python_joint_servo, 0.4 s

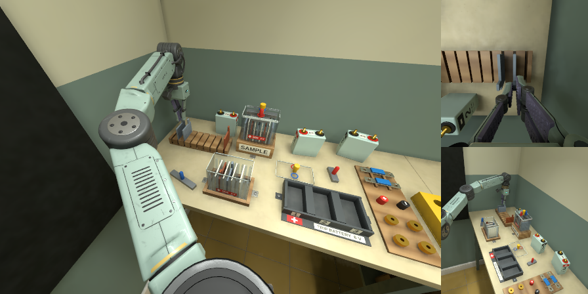R joints -37 106 87 47 -99 -103 9, 873 148 118, 0 0 -100, 34 94 0, 6. Torso joints 610. Base. Head -2 42. Camera 240 -3 497, 74 -3 -67, -3 -100 0
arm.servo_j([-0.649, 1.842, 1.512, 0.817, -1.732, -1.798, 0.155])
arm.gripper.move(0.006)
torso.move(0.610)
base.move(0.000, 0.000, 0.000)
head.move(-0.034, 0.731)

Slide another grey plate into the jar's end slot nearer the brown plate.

arm.servo_j([-0.656, 1.896, 1.468, 0.794, -1.739, -1.869, 0.169])
arm.gripper.move(0.000)
